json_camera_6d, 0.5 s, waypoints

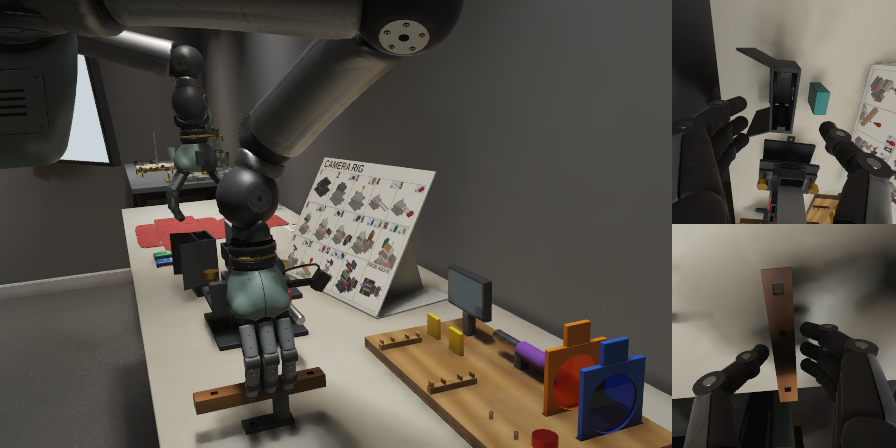R -93 195 792, 6 98 18, 35 14 -93, 33, tips 0 -26 144, 23 26 147, 0 25 146, -23 25 147. L -297 -31 1344, 6 98 18, 91 -12 39, 78, tips 0 49 145, 23 -47 146, 0 -47 147, -23 -47 147. Base. Camera 406, -5 -98 -21
{"right": {"position": [-0.093, 0.195, 0.792], "rotation": [0.935, -0.120, 0.332, 0.348, 0.143, -0.927], "gripper": 0.033, "thumb": [0.000, -0.026, 0.144], "index": [0.023, 0.026, 0.147], "middle": [0.000, 0.025, 0.146], "ring": [-0.023, 0.025, 0.147]}, "left": {"position": [-0.297, -0.031, 1.344], "rotation": [-0.404, -0.144, 0.903, 0.913, -0.125, 0.388], "gripper": 0.078, "thumb": [0.000, 0.049, 0.145], "index": [0.023, -0.047, 0.146], "middle": [0.000, -0.047, 0.147], "ring": [-0.023, -0.047, 0.147]}, "base": [0.000, 0.000, 0.000]}

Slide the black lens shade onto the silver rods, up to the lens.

{"right": {"position": [-0.056, 0.135, 0.767], "rotation": [0.996, -0.033, 0.078, 0.084, 0.256, -0.963], "gripper": 0.077, "thumb": [0.000, -0.050, 0.145], "index": [0.023, 0.048, 0.147], "middle": [0.000, 0.048, 0.147], "ring": [-0.023, 0.048, 0.147]}, "left": {"position": [-0.298, -0.015, 1.350], "rotation": [-0.405, -0.171, 0.898, 0.913, -0.129, 0.387], "gripper": 0.079, "thumb": [0.000, 0.049, 0.145], "index": [0.023, -0.048, 0.146], "middle": [0.000, -0.048, 0.147], "ring": [-0.023, -0.047, 0.147]}, "base": [0.000, 0.000, 0.000]}
